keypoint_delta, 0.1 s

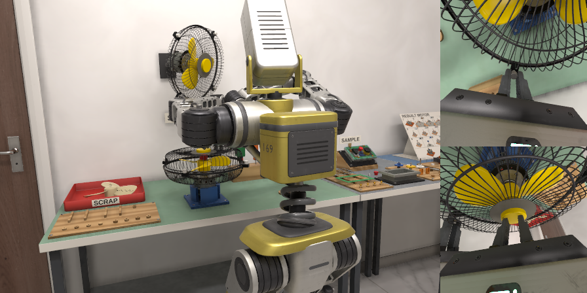R -61 181 1180, -54 80 24, -40 0 -92, 20. L -15 225 1345, -1 100 1, -95 -1 32, 12. Base. Camera 407, -1 16 99, 100 4 0

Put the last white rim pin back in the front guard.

R498512501504504498504504498 L498510501512501497489500504 B500500500
